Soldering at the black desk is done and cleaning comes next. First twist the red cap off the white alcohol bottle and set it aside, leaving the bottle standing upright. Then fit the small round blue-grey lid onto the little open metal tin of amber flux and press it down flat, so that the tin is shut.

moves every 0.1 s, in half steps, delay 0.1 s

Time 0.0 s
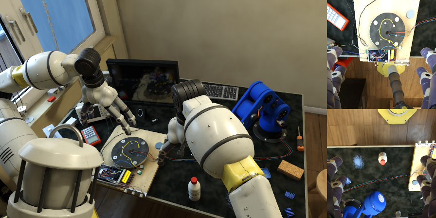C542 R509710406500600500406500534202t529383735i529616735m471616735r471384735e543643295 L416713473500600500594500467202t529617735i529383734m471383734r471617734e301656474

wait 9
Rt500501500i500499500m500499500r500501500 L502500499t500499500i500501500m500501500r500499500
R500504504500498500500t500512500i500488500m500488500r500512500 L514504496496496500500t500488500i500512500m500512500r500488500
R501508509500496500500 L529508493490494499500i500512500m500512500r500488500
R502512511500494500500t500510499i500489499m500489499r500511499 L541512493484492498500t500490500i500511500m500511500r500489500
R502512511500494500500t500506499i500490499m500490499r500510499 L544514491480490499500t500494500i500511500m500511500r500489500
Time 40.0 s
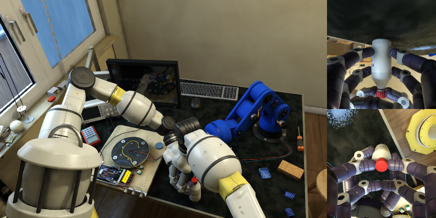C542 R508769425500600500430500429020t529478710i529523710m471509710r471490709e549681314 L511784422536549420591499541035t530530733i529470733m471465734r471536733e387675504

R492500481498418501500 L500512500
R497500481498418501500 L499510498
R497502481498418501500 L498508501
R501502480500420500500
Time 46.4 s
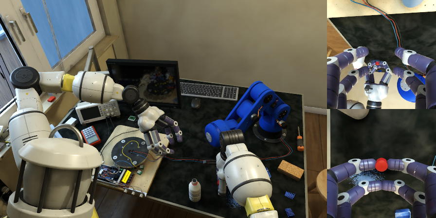C542 R552794429500600500507500600020t530478710i529523710m471509710r471490709e557713312 L486761472551579466544510589068t530547734i529453734m471453734r471546734e330660492

R498520501 L467500560513470520500
R498514501 L469502558513470520500
R500510500 L473522553513470520500
R502508499 L474542545515472519500
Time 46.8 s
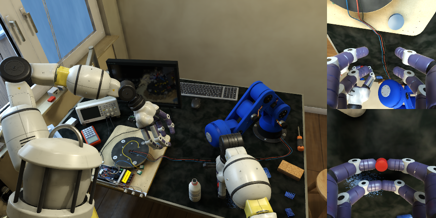C542 R552799430500600500507500600020t530478710i529523710m471509710r471490709e557715312 L479761486546587484521506598068t530547734i529453734m471453734r471546734e333640481

R500508500 L480550532511478514500
R500510500 L488546518508486509500e551464483
L492528510e530484495
L498512504504498502500e514490496
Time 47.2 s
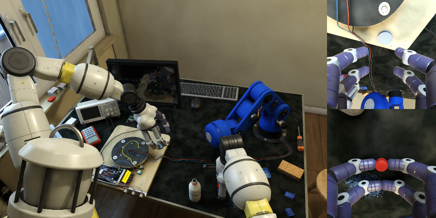C542 R552801429500600500507500600020t530478710i529523710m471509710r471490709e557716312 L474770493539592497505501600068t530547734i529453734m471453734r471546734e345628475

L500500500
hold
Rt499515492i500479490m500478487r500521488 Lt500497500i500503500m500503500r500497500
R500502500t500506497i500491497m500491496r500509496 L498506501t500495499i500509498m500509498r500492498
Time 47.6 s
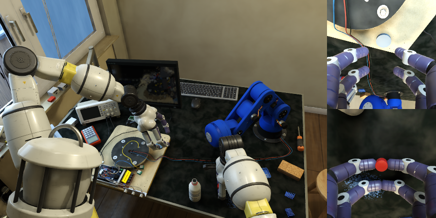C542 R552801429500600500507500600020t530478710i529523710m471509710r471490709e557716312 L474772494538593499504500600068t530547734i529453734m471453734r471546734e347627474

Rt500499500i500500501m500501500r500499500 L499510503t500498500i500502500m500503500r500498500
Rt501497500i500502500m500502500r500498500 L500514504t500494499i500510498m500510498r500490498
Rt500495499i500504499m500504499r500496499 L500516504t500501501i500497501m500497501r500502501
Rt500488500i500514500m500520500r500481500 L499518503m500497501r500503501
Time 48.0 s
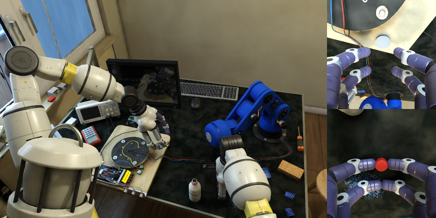C542 R552801429500600500507500600024t530475711i529525711m471511711r471488710e557716312 L474773494538593499504500600058t530542734i529459734m471459734r471541733e348628475

R500502500t499487501i500515500m500519500 L499518503
Rt499491501i500511500m500516500 L499516503
R500500500t499497501i500499500r500494500 L499514503
R500484500t500503500i500494500m500502500 L499512503
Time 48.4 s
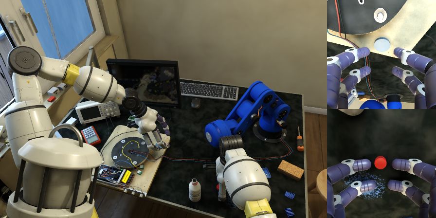C542 R552801429500600500507500600050t529463710i529539710m471531710r471470710e557716312 L474777495538593499504500600062t530544734i529457734m471457735r471544734e350629477

R500464500t500505500 L500510500
R502446496500502500500i500496500 L500506500
R502440492500504500500t500503500 L500506500
R508432483500506500500t500503499i500497499m500496499r500504499 L500506500
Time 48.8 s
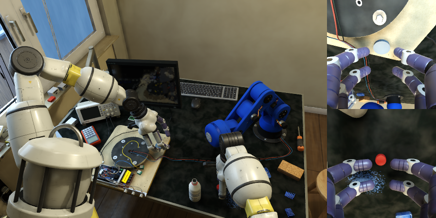C542 R552794429500600500507500600040t529467711i529532710m471532710r471469710e557713311 L474779495538593499504500600062t530544734i529456734m471456735r471544734e351629477

R513420472498510501500t500501500i500499500m500500501r500500501 L500506500
R516416466498514501500r500499500 L500504500
R515418464498514501500i500501501m500502501
R512436471499510503500r500499500
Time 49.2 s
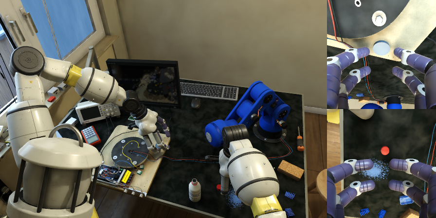C542 R555778424501600501515499599036t529469710i529531710m471531711r471470711e561704306 L474781495538593499504500600062t530544734i529456734m471456735r471544734e352629478

R512450478497508502500
R506476487497504502500
R501494497 L500500500
R500502500
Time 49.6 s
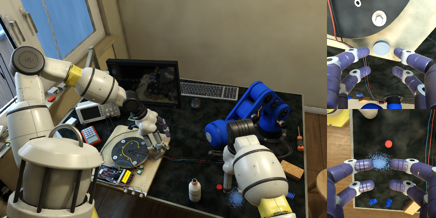C542 R557767419500600501521499598037t529469711i529531711m471531711r471468710e564698301 L474781495538593499504500600062t530544734i529456734m471456735r471544734e352629478

hold
hold
L500504500
L500506500
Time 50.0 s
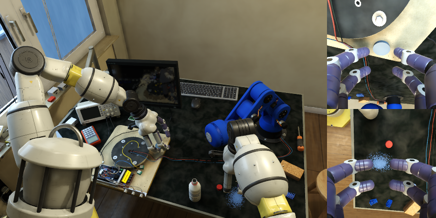C542 R557767419500600500520500598037t529469711i529531711m471531711r471468710e563698302 L474781495538593499504500600062t530544734i529456734m471456735r471544734e352629477

L500508500
L500508500
L500500500
hold
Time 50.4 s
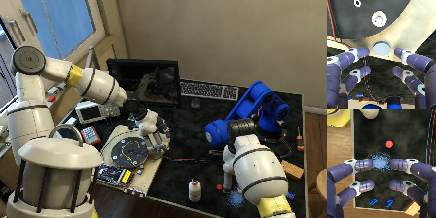C542 R557767419500600500520500598037t529469711i529531711m471531711r471468710e563698302 L474781495538593499504500600062t530544734i529457734m471456735r471544734e352629478

hold
hold
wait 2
L502500499501500509500t500496500i500503500m500503500r500497500e517500504
L504500500500500519500t500493499i500509498m500510498r500491498e534504509
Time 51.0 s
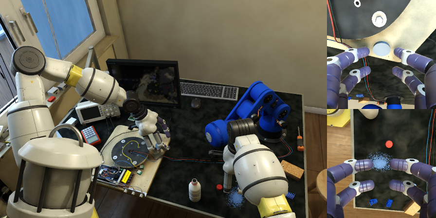C542 R557767419500600500520500598037t529469711i529531711m471531711r471468710e563698302 L474781495538593499504500600062t530544734i529456734m471456735r471544734e352629478

L510502501500498526500t500484496i500524494m500525494r500476494e559504510
L513506501501500531500t500475492i500536488m500537487r500464488e576504510
L513508501503500534500t500505501i500493502m500493502r500507502e585508514
L512508500502500532500t500514504i500481506r500519506e581514514
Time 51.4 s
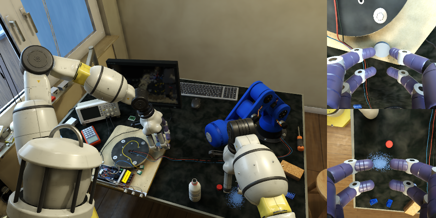C542 R557767419500600500520500598037t529469711i529531711m471532711r471468710e563698302 L474782495522598499503500600023t530527730i529478729m471480729r471521729e363630480

L509510499501500523500t500516505i500478507e563516512
L504510500500500514500t500508502i500492502e538516511
L502506499500500507500t499504501i500499500e513516513
L500504500t499501500e494518516
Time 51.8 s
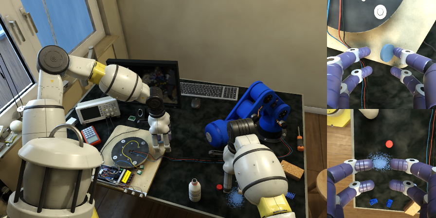C542 R557767419500600500520500598037t529469711i529531711m471532711r471468710e563698302 L475784495503600500503500600059t530543735i529458735m471461734r471539734e376633482

Lt500497499m500499500e484520515
Le484520515
Lt500497500
Lt500498500
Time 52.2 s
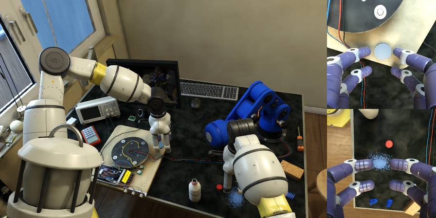C542 R557767419500600500520500598037t529469711i529531711m471532711r471468710e563698302 L475784495502600500503500600056t529541734i529460734m471460734r471540734e374637486

L502502499
hold
L500502500t500494500i500506500m500506500r500494500
L501502502t500499500i500501500m500501500r500499500e491512508
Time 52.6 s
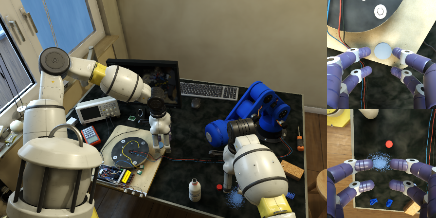C542 R557767419500600500520500598037t529469711i529531711m471532711r471468710e563698302 L475784495502600500503500600055t529540735i529460734m471460734r471540734e374637486

L502502503t500496499i500506499m500506499r500494499e488520515
L500502504t500494498i500509498m500509498r500491498e486522516
L502502503e488520515
L501502502e492514510
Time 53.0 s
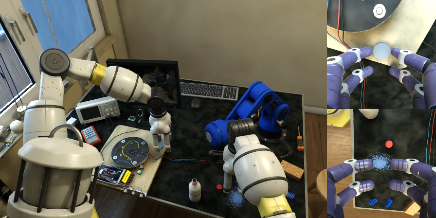C542 R557767419500600500520500598037t529469711i529531711m471532711r471468710e563698302 L476784496502600500503500600044t529535734i529466734m471466734r471534734e373640488

L501502502t500497500e498506504
Le498502501
Lt500497500i500504499
Li500505499m500501500r500499500
hold
Lt500497499
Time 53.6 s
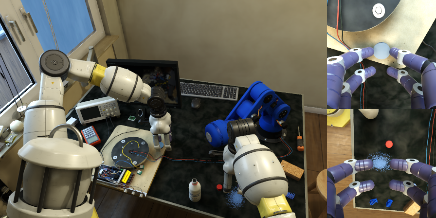C542 R557767419500600500520500598037t529469711i529531711m471532711r471468710e563699302 L476784496502600500503500600039t529532734i529468733m471472732r471527733e372642489

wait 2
L500500500
L500498500
L500496500
L500494500m500501500r500499500
L501494502t500497500
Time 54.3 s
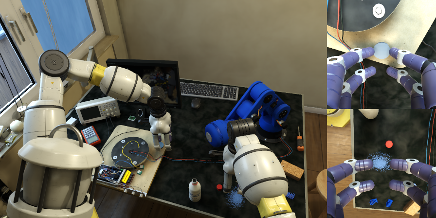C542 R557767419500600500520500598037t529469711i529531711m471532711r471468710e563699302 L476784496502600500503500600036t529531733i529470733m471472732r471527733e371642489

L501492502i500503500m500502500r500498500
L500492500t500497500i500504500m500503500r500497500
L500492500t500500501i500498502m500498502r500503502
Li500499501m500499501r500501501
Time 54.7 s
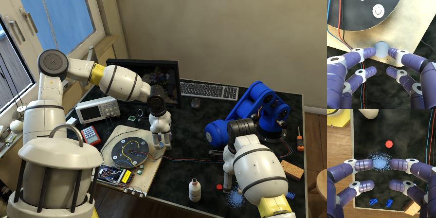C542 R557767419500600500520500598037t529469711i529531711m471532711r471468710e563699302 L476782496502600500503500600028t529528733i529474733m471474732r471525732e371641488

Lt500502502i500497502m500497502r500503502
Lt500501501m500498501
L497500499500496500500
L496500500500488500500
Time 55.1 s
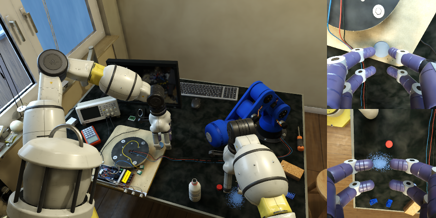C542 R557767419500600500520500598037t529469711i529531711m471532711r471468710e563699302 L476782496502600500503500600033t529529735i529471735m471472735r471528735e371641488

L491500501500482500500
L491500501500478500500
L489500502500476500500
L487500501500472500500e489496498
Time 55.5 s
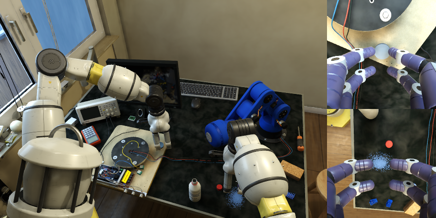C542 R557767419500600500520500598037t529469711i529531711m471532711r471468710e563699302 L474782496503600500488501599033t529529735i529471735m471471735r471529735e370639487

L486500500500470500500e479512509
L487500501500472500500e481512508
L489500502500476500500e490502499
L491500501501480502500e497494495
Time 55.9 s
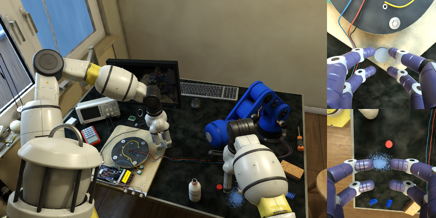C542 R557767419500600500520500598037t529469711i529531711m471532711r471468710e563699302 L471782497503600501465501594033t529529735i529471735m471471735r471529735e366640487

L493504500501484502500e502494496
L496508500500490500500
L500510500500494500500
L503510501
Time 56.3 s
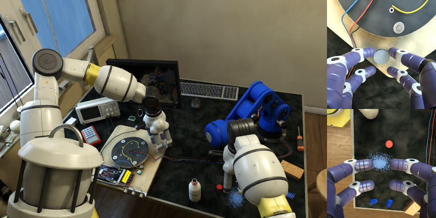C542 R557767419500600500520500598037t529469711i529531711m471532711r471468710e563699302 L470783497503600501457500590033t529529735i529471735m471471735r471529735e367639487

L509508506
L512504511
L514500517
L516498521
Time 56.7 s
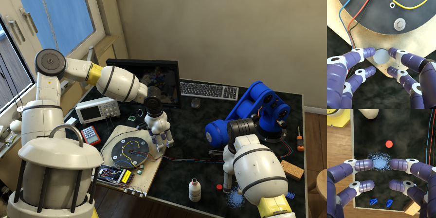C542 R557767419500600500520500598037t529469711i529531711m471532711r471468710e563699302 L472784498502600501457500590033t529529735i529471735m471471735r471529735e369639487

L517500522
L517500522
L517500522
L518500524
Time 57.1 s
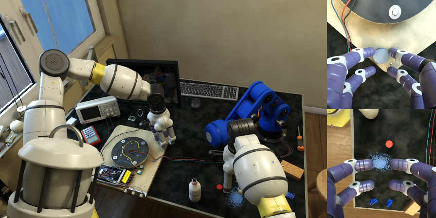C542 R557767419500600500520500598037t529469711i529531711m471532711r471468710e563699302 L475784503502600501457500590033t529529735i529471735m471471735r471529735e372641488

L518502524
L518500524
L516500521
L517500522
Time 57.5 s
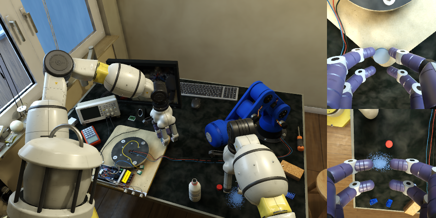C542 R557767419500600500520500598037t529469711i529531711m471532711r471468710e563699302 L479784508502600501457500590033t529529735i529471735m471471735r471529735e375643489

L516500521
L515500519
L510500512
hold
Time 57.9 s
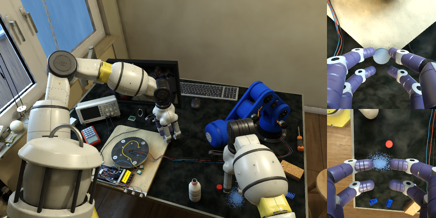C542 R557767419500600500520500598037t529469711i529531711m471532711r471468710e563699302 L482784512502600501457500590033t529529735i529471735m471471735r471529735e378644490

L500500500
hold
Lt500502500i500498500m500498500r500502500
L497498499502500496500t500512500i500488500m500487500r500513500
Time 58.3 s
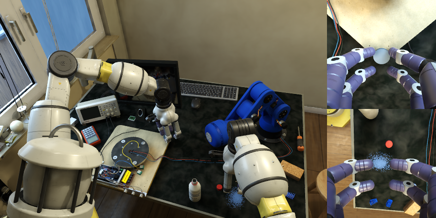C542 R557767419500600500520500598037t529469711i529531711m471532711r471468710e563699302 L482784513502600501457500590033t529529735i529471735m471471735r471529735e379644490

L494494499503500491500
L492492498506500484500
L491492497510500479500
L491492497513500472500e419496496
